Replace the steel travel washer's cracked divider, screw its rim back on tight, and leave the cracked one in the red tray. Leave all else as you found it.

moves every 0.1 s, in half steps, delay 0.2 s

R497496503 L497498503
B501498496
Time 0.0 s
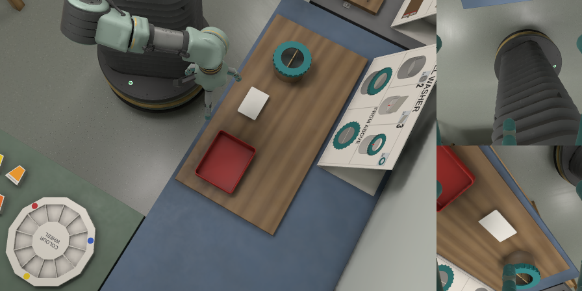C573 R495801386500600500511500599142t500418647i571541647m429541647e428716390 L532804487500600500489500401142t500582647i571459647m429459647e525743557

B502494487
B503488473
B505482459
L498498495 B506476446
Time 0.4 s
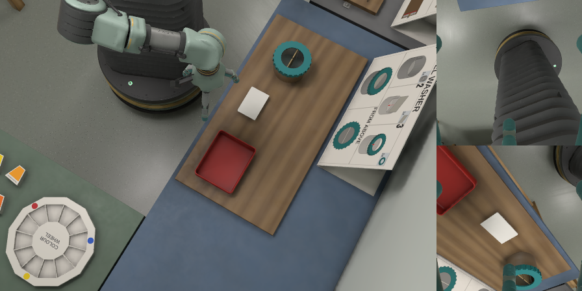C573 R488800380500600500516500599142t500418647i571541647m429541647e424716388 L531804479500600500485500401142t500582647i571459647m429459647e527743551

B507471436
B508467428
R497498501 B509465422
B508464420
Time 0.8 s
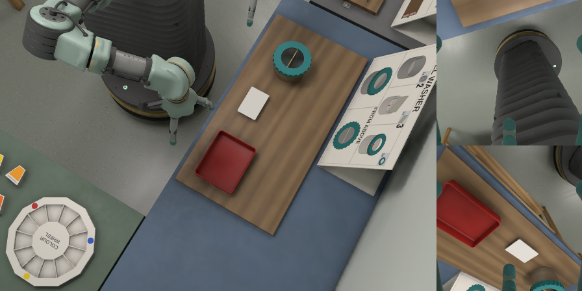C573 R467801361500600500531500595142t500418647i571541647m429541647e403716378 L525804452500600500469500405142t500582647i571459647m429459647e532743521

R499496504 B508464420
B508466423
B508468427
B507471436
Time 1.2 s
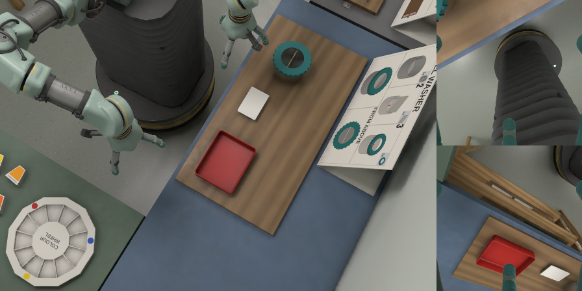C573 R432801340500600500551500586142t500418647i571541647m429541647e373716372 L508804416500600500449500414142t500582647i571459647m429459647e531743483

B506476446
B505482458
B503488472
B502494487
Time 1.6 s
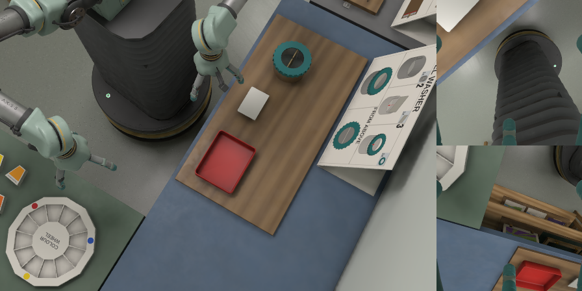C573 R403801330500600501565499576142t500418647i571541647m429541647e352716372 L491804392500600501435500424142t500582647i571459647m429459647e526743456

hold
hold
hold
hold
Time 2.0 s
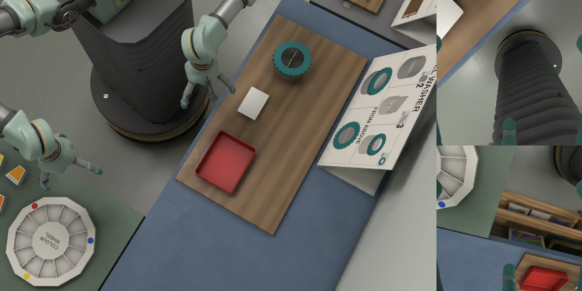C573 R401800330500600500566500575142t500418647i571541647m429541647e349716372 L490804391500600500434500425142t500582647i571459647m429459647e525743452

hold
hold
hold
hold
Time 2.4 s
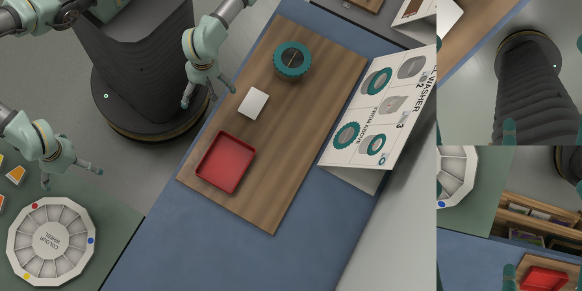C573 R401801330500600500566500575142t500418647i571541647m429541647e349716371 L489804390500600500434500425142t500582647i571459647m429459647e524743452

hold
R497498503
R495498502501500498500
R490498505501502496500
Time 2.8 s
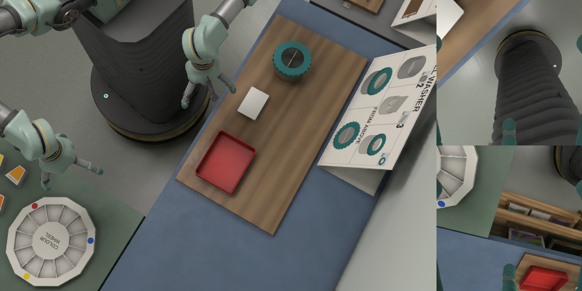C573 R401801330500600500566500575142t500418647i571541647m429541647e349716372 L490804391500600500434500425142t500582647i571459647m429459647e524743452

R487498506502502494500
R484498509505502493500e474522501
R481500510505502491500e466530500
R479502511506502489500e460538500
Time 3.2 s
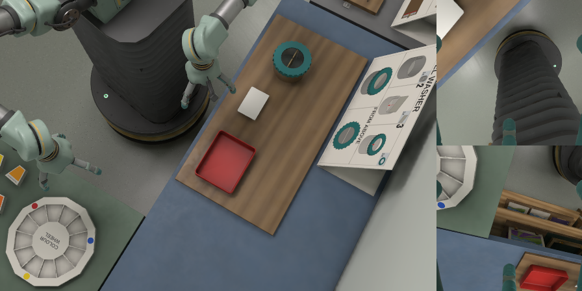C573 R399801330502600502567497575142t500418647i571541647m429541647e346718372 L489804391500600500434500425142t500582647i571459647m429459647e524743452

R478506513509502486500e457542501
R479508516510500484500e454548503
R482512519512498483500e453556500
R487514523513496481500e451564499
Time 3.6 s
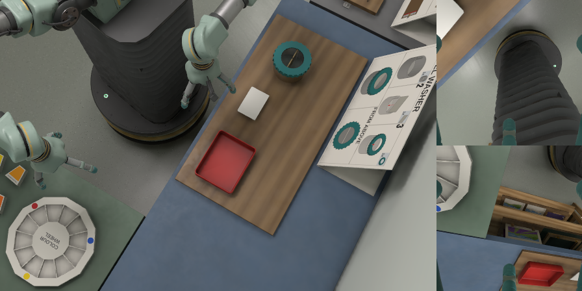C573 R396802332509599506567489574142t500418647i571541647m429541647e339724373 L489804391500600500434500425142t500582647i571459647m429459647e524743452

R493516525514494480500e455570496
R499520525515492478500e458576493
R507522528515490476500e461584490
R517522530516486474500e469590485
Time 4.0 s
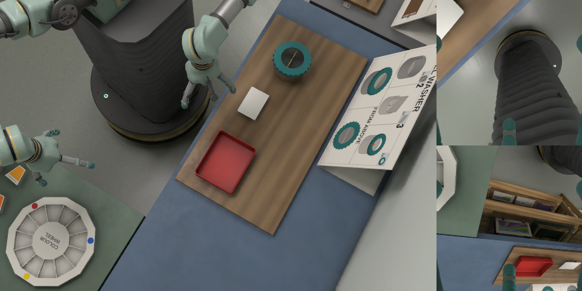C573 R395805335520597513563477574142t500418647i571541647m429541647e331734374 L489804391500600500434500425142t500582647i571459647m429459647e524743452

R529520532516482474500e478594479
R540518536516478474500e489598472
R551516536516474474500e499596468
R559514536514470473500e513600460
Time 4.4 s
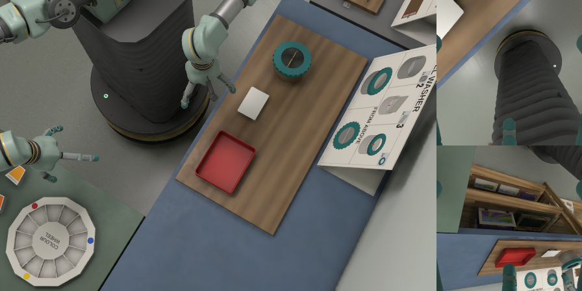C573 R399808340532592524552462576142t500418647i571541647m429541647e326747372 L489804391500600500434500425142t500582647i571459647m429459647e524743452

R569512534514466473500e525594454
R578508531511464476500e541590445
R588506528508462479500e559580438
R597504525504462482500e576574432
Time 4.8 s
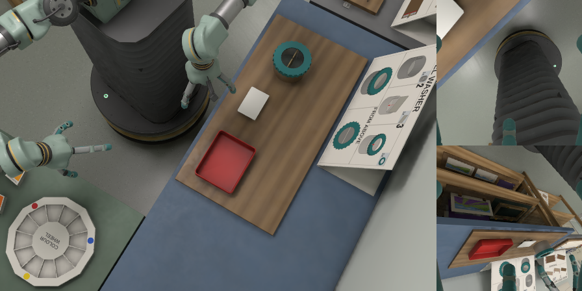C573 R409811345539584537533450580142t500418647i571541647m429541647e329762366 L489804391500600500434500425142t500582647i571459647m429459647e524743452

R605502521500460487500e592562429 Le497502497
R611500517496460492500e606546426
R616494515491460497500e620528427
R621486512485460501500e635506428
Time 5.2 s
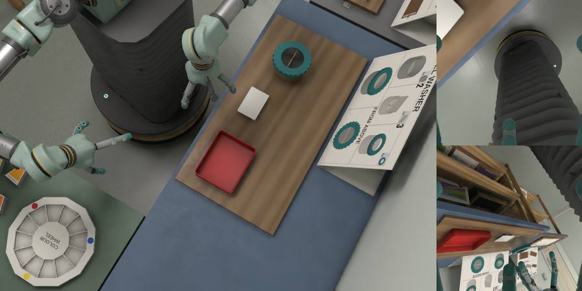C573 R426812349536581547509447584142t500418647i571541647m429541647e341772356 L489804391500600500434500425142t500582647i571459647m429459647e524743452

R619478513479462505500e636488437
R613472511476464508500e636472448 Le497500497
R606464513471466509500e632458459
R597458510469470510500e626444469
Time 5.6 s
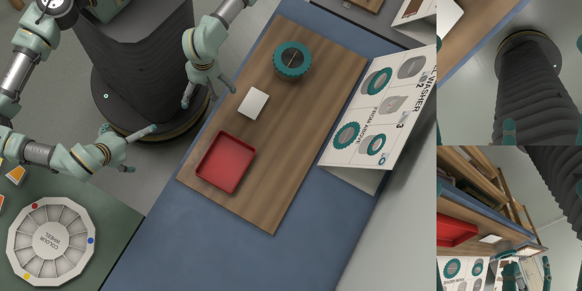C573 R444809350524586545492456589142t500418647i571541647m429541647e361772346 L490804391500600500434500425142t500582647i571459647m429459647e524743452

R588452511466472511500e618436479
R580448508465476513500e610428489
R570444506465478513500e605420498
R562442506465482513500e592420506
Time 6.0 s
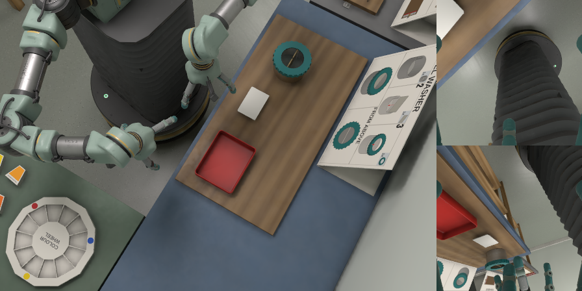C573 R458803351512594532480471594142t500418647i571541647m429541647e380763342 L490804391500600500434500425142t500582647i571459647m429459647e524743452

R552444502466484511500e581424511
R545446504467488509500e569430515
R538450501469490508500e560434517
R531454503474492507500
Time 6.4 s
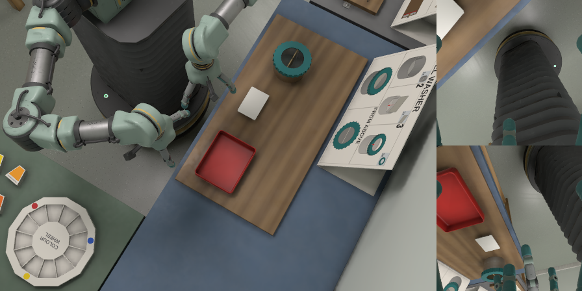C573 R465795351505598518474484595142t500418647i571541647m429541647e393750343 L490804391500600500434500425142t500582647i571459647m429459647e524743452

R525460503478494507500
R518466502481496506500
R514472503486496503500
R508480503490498503500
